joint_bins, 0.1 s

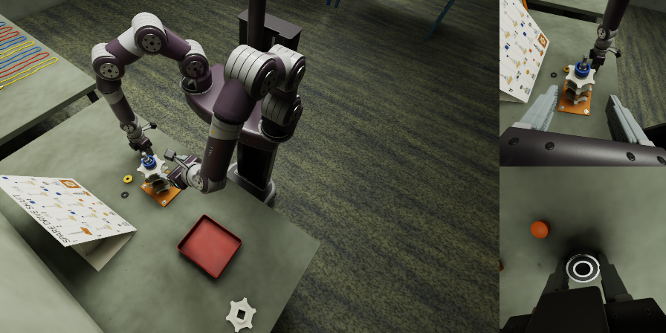R joints 35 46 56 77 7 1 -45, 310 -359 14, 0 0 -100, 6 -100 0, 46. L joints -1 12 39 101 -108 -59 -148, 393 -1 335, -1 -82 -58, -100 2 -1, 71. Torso joints 800. Base. Camera 585 408 1001, -45 -27 -85, -57 82 4

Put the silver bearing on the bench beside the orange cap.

128 129 126 129 127 128 129 98 128 128 128 128 128 128 128 193 128 128 128 128
